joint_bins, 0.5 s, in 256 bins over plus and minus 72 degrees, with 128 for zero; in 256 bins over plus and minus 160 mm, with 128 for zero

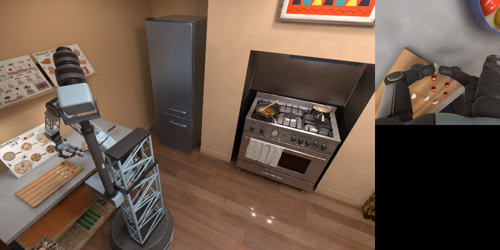R joints -17 39 -10 105 1 46 147, 664 67 59, -15 -12 -98, -75 -64 19, 7, tips 0 -18 158, 30 116 164, 0 12 160, -30 116 163. Torso joints 489. Base. Camera -881 619 1288, 41 -71 -57, -87 -50 0

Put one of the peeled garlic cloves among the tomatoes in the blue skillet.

142 127 120 130 130 131 125 8 128 128 128 128 128 128 128 128 128 128 128 128 127 128 128 128
